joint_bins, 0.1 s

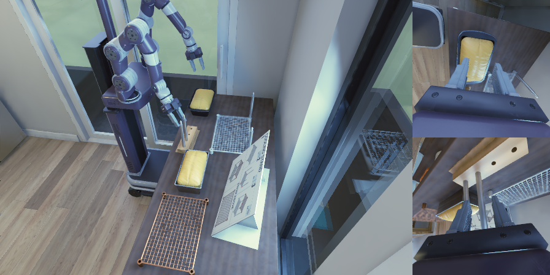R joints 4 0 42 134 30 -33 -4, 365 -273 1005, 52 -31 -79, 51 86 0, 43. L joints -3 -1 13 129 9 21 -94, 385 160 1094, 29 -7 -96, 96 2 29, 49. Torso joints 770. Base. Camera 691 -1231 1851, -14 71 -69, 98 17 -2

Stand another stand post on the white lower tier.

131 136 132 119 123 125 131 115 128 128 128 128 128 128 128 133 128 128 128 128
